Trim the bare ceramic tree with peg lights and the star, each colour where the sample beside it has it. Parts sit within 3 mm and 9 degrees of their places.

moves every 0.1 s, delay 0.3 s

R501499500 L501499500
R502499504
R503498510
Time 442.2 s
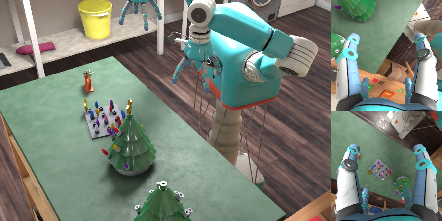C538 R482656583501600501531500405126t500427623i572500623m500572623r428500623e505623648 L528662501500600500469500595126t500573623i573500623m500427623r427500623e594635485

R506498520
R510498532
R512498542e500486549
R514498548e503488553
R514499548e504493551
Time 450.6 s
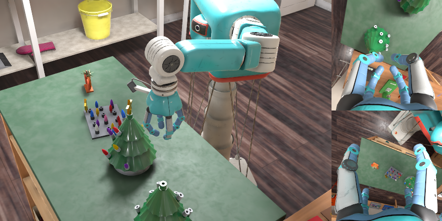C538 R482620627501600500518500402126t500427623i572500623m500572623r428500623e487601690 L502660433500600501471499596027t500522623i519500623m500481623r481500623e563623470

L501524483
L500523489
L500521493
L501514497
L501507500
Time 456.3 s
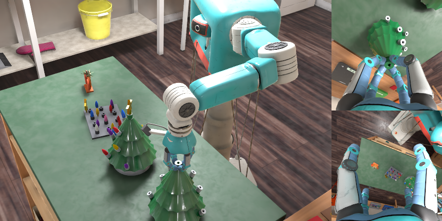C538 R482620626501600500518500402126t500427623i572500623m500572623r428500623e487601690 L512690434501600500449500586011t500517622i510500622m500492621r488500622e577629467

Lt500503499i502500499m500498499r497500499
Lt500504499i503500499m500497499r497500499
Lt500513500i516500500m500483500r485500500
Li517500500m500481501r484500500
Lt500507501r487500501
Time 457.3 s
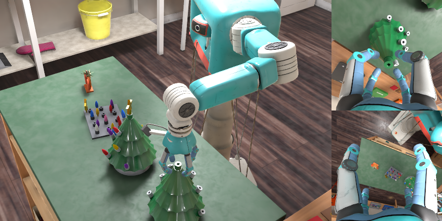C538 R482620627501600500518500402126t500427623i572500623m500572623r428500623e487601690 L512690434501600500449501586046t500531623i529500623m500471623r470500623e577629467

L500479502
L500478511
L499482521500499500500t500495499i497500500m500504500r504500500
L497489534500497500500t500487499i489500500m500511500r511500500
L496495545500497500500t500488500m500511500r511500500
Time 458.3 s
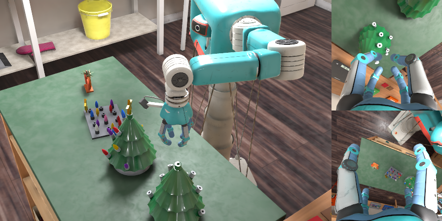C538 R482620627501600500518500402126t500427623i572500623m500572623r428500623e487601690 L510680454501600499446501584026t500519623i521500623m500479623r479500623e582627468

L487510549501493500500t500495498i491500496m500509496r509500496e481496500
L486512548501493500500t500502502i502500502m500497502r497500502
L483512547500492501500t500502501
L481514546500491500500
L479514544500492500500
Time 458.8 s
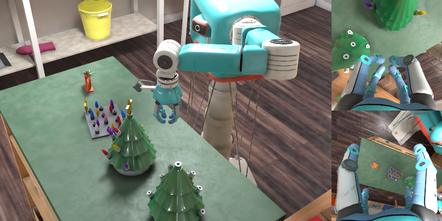C538 R482620627501600500518500402126t500427623i572500623m500572623r428500623e487601690 L505686482501600500437501577015t500515622i514500622m500486622r486500622e576626468

L476515542500492501500
L473516540500492501500
L470517538501493501500e451502516
L468518536501493500500
L466519532500494500500
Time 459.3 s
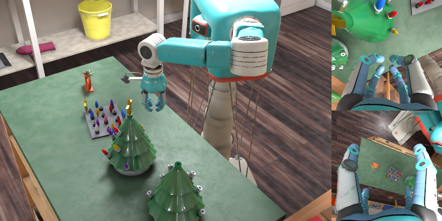C538 R482620627501600500518500402126t500427623i572500623m500572623r428500623e487601690 L494694506501600500426501567019t500517623i516500623m500484623r484500623e555626470

L466522530500495501500
L465524528500496501500
L466525525500496501500
L469526522500497501500
L474526517500498501500
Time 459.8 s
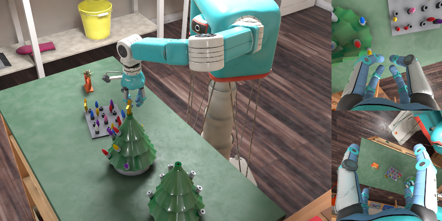C538 R482620627501600500518500402126t500427623i572500623m500572623r428500623e487601690 L476705526501600500418500558019t500517623i516500623m500484623r484500623e529630481

L483521510500498500500
L492513505
L498506502
hold
hold
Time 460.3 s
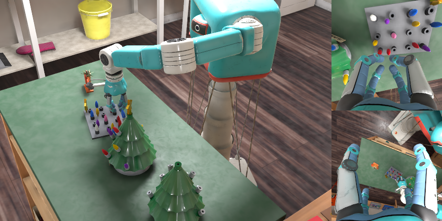C538 R482620627501600500518500402126t500427623i572500623m500572623r428500623e487601690 L460719536501600500415500553019t500517623i516500623m500484623r484500623e513640493

hold
L503501500500500501500
L504505501
L505511502
L505515502
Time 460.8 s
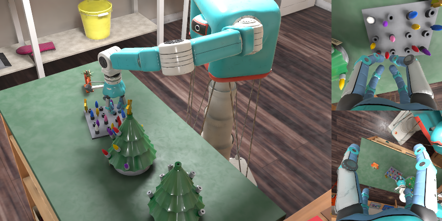C538 R482620627501600500518500402126t500427623i572500623m500572623r428500623e487601690 L460721537500600500415500553019t500517623i516500623m500484623r484500623e512641494

L504518501
L501517500t500496500i496500500m500504500r504500500
L501513500i495500500m500505500r505500500
L501507500t500496500m500506500r505500500
Lt500495500i495500500m500506500r506500500
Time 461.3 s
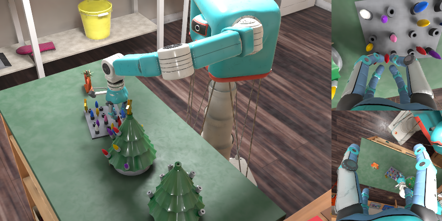C538 R482620627501600500518500402126t500427623i572500623m500572623r428500623e487601690 L461729537500600501415500553019t500517623i516500623m500484623r484500623e512644494

Li495500500m500506500r506500500
Lt500499500i499500499m500502499r502500499
Lt500496497i492500495m500508495r508500495
Lt500492495i486500492m500514491r514500491
L501498500t500489493i483500490m500517489r517500489
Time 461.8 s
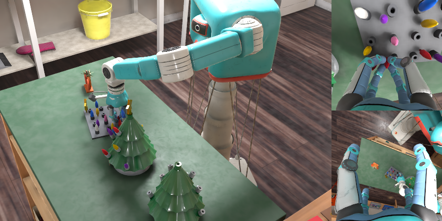C538 R482620627501600500518500402126t500427623i572500623m500572623r428500623e487601690 L461732537500600501415499553009t500511624i511500624m500489625r489500625e511647494

L501489501i484500491m500516490r516500490e500491501
L502479500
L508473496498500500500
L516470491
L525467484497500500500
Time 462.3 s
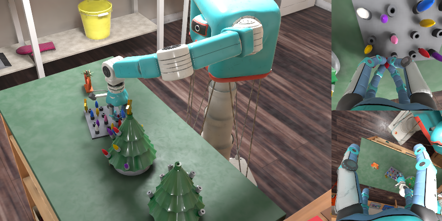C538 R482620627501600500517500402126t500427623i572500623m500572623r428500623e487601690 L461730537500600500415499553007t500511622i510500623m500490623r490500623e511645494

L532465479496500499500
L535466476495500499500
L535468475494500499500
L535470472493500499500
L536473470493500498500
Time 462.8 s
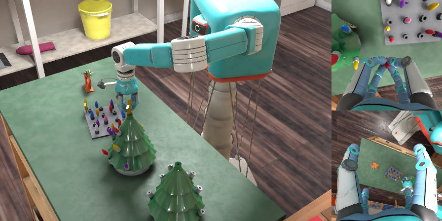C538 R482620627501600500518500402126t500427623i572500623m500572623r428500623e487601690 L473713529500600495415503552007t500511622i510500623m500490623r490500623e521634486

L536476468492500498500
L535479466491500498500e537488487
L534483463490500498500
L533488461490500498500
L531495459491499498500
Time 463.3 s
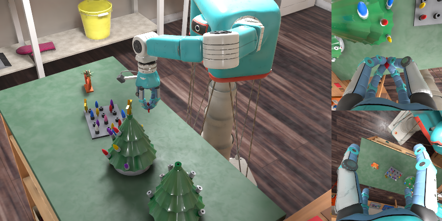C538 R482620627501600500518500402126t500427623i572500623m500572623r428500623e487601690 L492699512502598481415512552007t500511622i510500623m500490623r490500623e540625476

L528501456491499498500
L521510454492500498500
L513518454493500498500
L504524455494500499500
L498528458494500499500
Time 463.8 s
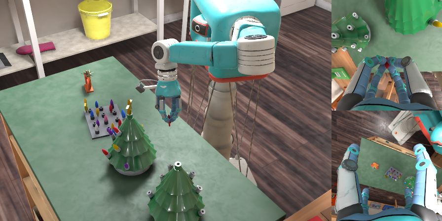C538 R482620627501600500518500402126t500427623i572500623m500572623r428500623e487601690 L508696489505593464415523548007t500511622i510500623m500490623r490500623e562624470

L495530463495500499500e493506498
L494529468497500500500e489505499
L496522478498500500500
L499514488
L500505496499501501500
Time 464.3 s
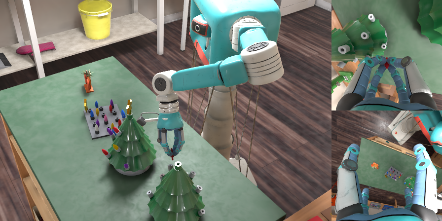C538 R482620627501600500518500402126t500427623i572500623m500572623r428500623e487601690 L509711466507589455416529545007t500511622i510500623m500490623r490500623e567629467

L501500499
L501499500
hold
hold
hold
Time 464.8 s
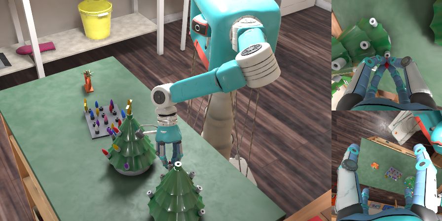C538 R482620627501600500518500402126t500427623i572500623m500572623r428500623e487601690 L508716461506588454416530546007t500510622i510500623m500490623r490500623e564631467

L502500500500501502500
L503503499500502504500
L504505498500502504500
L503505498500501503500
L502506497
L501506497
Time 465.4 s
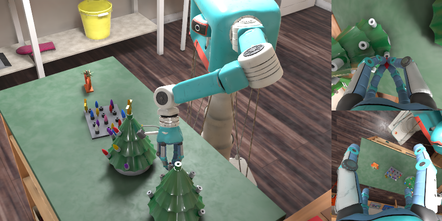C538 R482620627501600500518500402126t500427623i572500623m500572623r428500623e487601690 L508718461502589454416527547007t500510622i510500623m500490623r490500623e566631467

L501505497
L501504497
L501503498
L501501499t500493496i488500493m501512494r512500494
Lt500498499i496500498m500504498r504500498
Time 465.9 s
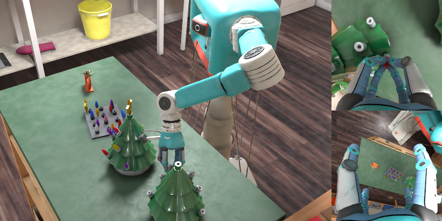C538 R482620627501600500518500402126t500427623i572500623m500572623r428500623e487600690 L509721459500589454416525548006t500511622i510500623m500491623r490500623e566632467

Lt500501500i501500500m500499500r499500500
L500498500t500502500i502500500m500498500r498500500
Lt500503500i503500500m500497500r497500500
Lt500503500i503500500m500497500r497500500
hold
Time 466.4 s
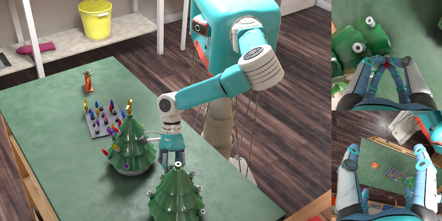C538 R482620627501600500518500402126t500427623i572500623m500572623r428500623e487601690 L509722459500589454416525548010t500512623i512500623m500489623r489500623e566632467

Li503500500m500497500r497500500
Lt500501500m500497500
Lt500501500r498500500
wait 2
L501498501
L500492504
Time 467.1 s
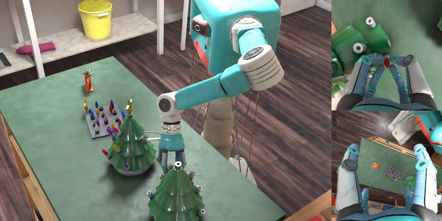C538 R482620627501600500518500402126t500427623i572500623m500572623r428500623e487601690 L509722459500589454416525548019t500516623i516500623m500484623r484500623e566632467

L500484509
L502479520501500500500
L503477531502500500500
L504477542503499501500
L504479549504499500500
L501481552505499500500e484491504
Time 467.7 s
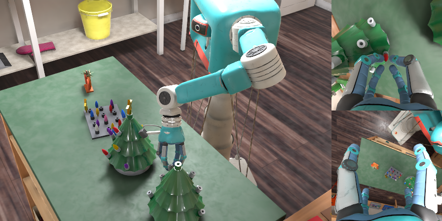C538 R482620627501600500518500402126t500427623i572500623m500572623r428500623e487601690 L509717463500589454416525548019t500516623i516500623m500484623r484500623e568631467

L496483552506499500500
L489485552507498500500
L482488550508498500500
L472492545509498501500
L464497540509498501500
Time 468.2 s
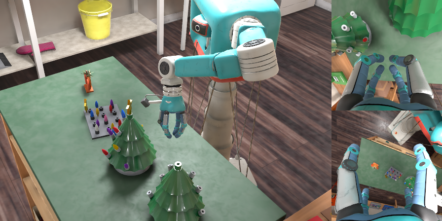C538 R482620627501600500517500402126t500427623i572500623m500572623r428500623e487601690 L510706489500592461415520549019t500516623i516500623m500484623r484500623e562627469

L458501534509498500500e458501517
L454504529510498501500e461503519
L451506525510498501500
L451509521509499501500
L450512518508499501500
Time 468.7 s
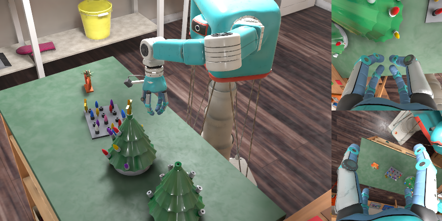C538 R482620627501600500518500402126t500427623i572500623m500572623r428500623e487601690 L493704513501597477413513548019t500516623i516500623m500484623r484500623e539626476

L450514516507499501500
L450516515506499501500
L451517514505499501500
L455520511504499501500
L461521509503499501500
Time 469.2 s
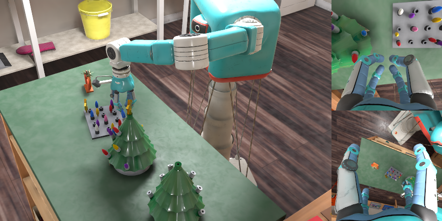C538 R482620627501600500518500402126t500427623i572500623m500572623r428500623e487601690 L466710525501600493412504547019t500516623i516500623m500484623r484500623e520633487

L474519506
L487513503501499501500
L496506500
L500501500500500501500
hold
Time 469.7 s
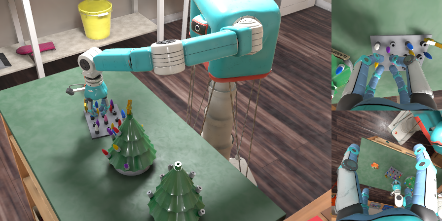C538 R482620627501600500518500402126t500427623i572500623m500572623r428500623e487601690 L443721532501600500411501545019t500516623i516500623m500484623r484500623e506646502

hold
L501498499
hold
L501498499
L501498499
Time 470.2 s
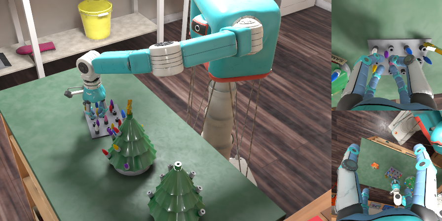C538 R482620627501600500518500402126t500427623i572500623m500572623r428500623e487601690 L442723532500600500411500545019t500516623i516500623m500484623r484500623e505648503

hold
hold
hold
L502506501
L502513501
L501518501
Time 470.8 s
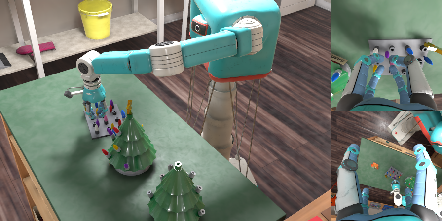C538 R482620627501600500518500402126t500427623i572500623m500572623r428500623e487601690 L442723532500600500411500545019t500516623i516500623m500484623r484500623e505647503

L500517501t500497500i496500500m500504500r504500500
L501513501t500496500m500505500r505500500
L501507500i495500500m500505500r505500500
Lt500496501i495500500m500506500r506500500
Lt500496501i495500500m500506500r506500500
